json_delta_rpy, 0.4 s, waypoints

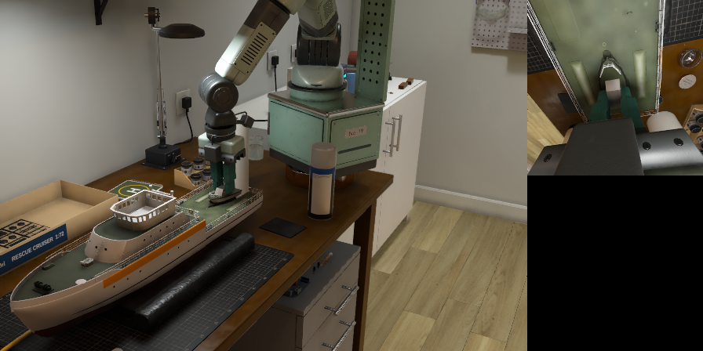R 405 129 112, -8 -4 -100, 41 -91 0, 20. Camera 1101 1234 641, -55 -75 -36, -81 58 2

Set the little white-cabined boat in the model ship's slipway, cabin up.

{"arm": {"position": {"x": -0.1, "y": 0.2, "z": -5.2}, "rotation": {"roll": 0.1, "pitch": 0.0, "yaw": 0.0}, "grip": 0.34}}
